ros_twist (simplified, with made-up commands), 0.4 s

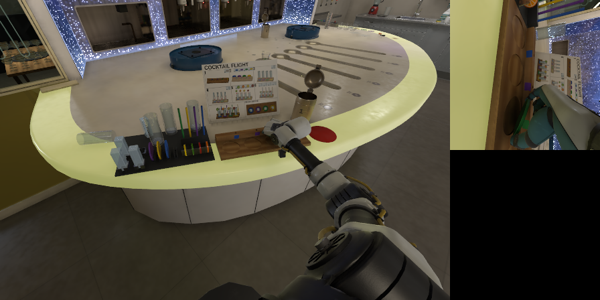R 508 -659 43, 26 -62 -74, 92 38 0, 51, tips 15 2 125, 15 91 126, 6 45 63, -10 43 56, -22 42 51. Base. Head -35 41. Camera 64 -55 595, 60 -43 -67, -58 -81 0

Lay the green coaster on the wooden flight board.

twist: {linear: {x: 0.000, y: -0.003, z: -0.025}, angular: {x: 0.00, y: 0.00, z: 0.00}}
gripper: {position: 0.037}
thumb: {thumb_x: 0.000, thumb_y: 0.000, thumb_z: 0.000}
index: {index_x: 0.000, index_y: 0.000, index_z: 0.000}
middle: {middle_x: 0.000, middle_y: 0.000, middle_z: 0.000}
ring: {ring_x: 0.000, ring_y: 0.000, ring_z: 0.000}
little: {little_x: 0.000, little_y: 0.000, little_z: 0.000}
cmd_vel: {linear: {x: 0.000, y: 0.000}, angular: {z: 0.000}}
head: {pan: 0.00, tilt: 0.00}
